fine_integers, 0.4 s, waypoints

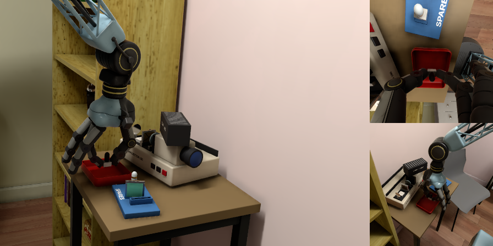R 444 -216 874, -3 11 -99, -99 -10 2, 16, tips 0 -20 175, 30 98 175, 0 20 178, -30 98 175. Camera 193 -1192 1261, 42 87 -27, 91 -41 9
44359,-21621,87411,-22855,20602,1491,1600,0,-1969,17501,3034,9808,17493,0,1961,17818,-3034,9808,17493

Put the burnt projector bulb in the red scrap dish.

44430,-21593,85241,-22851,20612,1451,1892,0,-2157,17526,3034,9941,17528,0,2095,17753,-3034,9942,17528
